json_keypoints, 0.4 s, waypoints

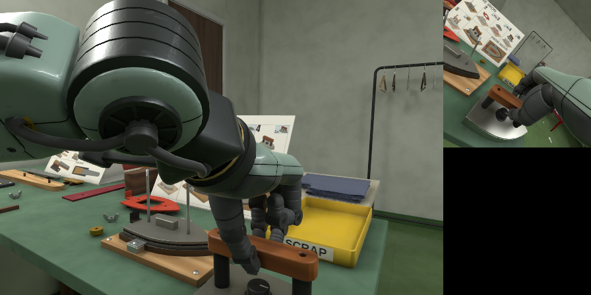R 482 -347 946, 30 -7 -95, 94 -12 31, 25, tips 19 33 149, 31 76 150, 8 78 149, -13 51 67. Base. Camera 165 -450 1108, 89 44 -12, 44 -90 0
{"arm": {"points": [446.1, -339.0, 1060.4, 461.1, -344.6, 939.3, 503.9, -349.9, 953.4], "thumb": [19.3, 32.6, 148.6], "index": [31.3, 76.4, 150.2], "middle": [7.7, 77.6, 149.4], "ring": [-13.4, 51.3, 67.0]}, "base": [0.0, 0.0, 0.000]}

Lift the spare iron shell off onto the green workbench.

{"arm": {"points": [445.9, -338.8, 1057.4, 461.0, -344.4, 936.3, 503.8, -349.6, 950.4], "thumb": [19.4, 31.7, 148.6], "index": [30.4, 76.9, 150.3], "middle": [6.8, 78.1, 149.5], "ring": [-13.4, 50.9, 67.2]}, "base": [0.1, 0.0, 0.000]}
